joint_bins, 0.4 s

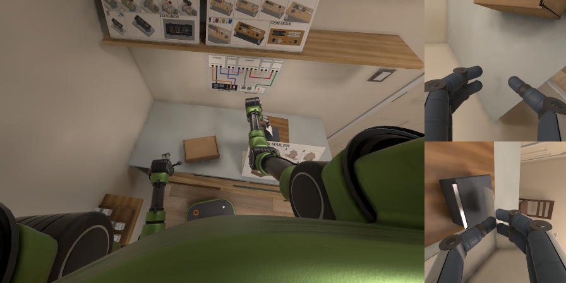R joints 12 25 64 -14 -90 93, 567 -470 186, -21 -78 -59, -16 -57 81, 0, tips 0 -6 144, 12 8 146, -12 7 146. L joints -6 -17 107 -2 -81 14, 463 205 126, 74 10 -67, -66 -9 -74, 36, tips 0 27 145, 12 -26 146, -12 -25 146. Torso joints 779. Base. Camera 97 -12 985, 46 -8 -89, -18 -98 0

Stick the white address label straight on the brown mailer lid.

109 101 171 121 118 102 1 128 128 128 128 128 128 128 128 128 128 128 128 128 128 128 73 128 128 128 128 128 128 128 128 128 128 128 128 128
